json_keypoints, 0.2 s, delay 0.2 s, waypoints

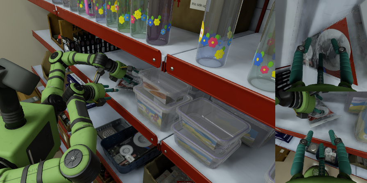R 324 282 417, 38 83 -40, 88 -19 44, 51. L 411 490 390, 71 43 -56, 20 -88 -42, 62. Camera 535 -521 913, -9 85 -51, 99 13 4
{"right": {"points": [278.1, 182.0, 465.2, 293.0, 288.6, 401.5, 354.9, 275.2, 432.7]}, "left": {"points": [325.9, 438.9, 457.4, 419.2, 454.2, 373.0, 402.5, 526.8, 407.5]}}

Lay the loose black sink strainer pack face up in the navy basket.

{"right": {"points": [278.2, 182.5, 465.8, 293.3, 289.1, 402.1, 355.1, 275.6, 433.3]}, "left": {"points": [321.3, 452.7, 455.6, 415.2, 433.9, 372.5, 424.6, 507.7, 406.9]}}
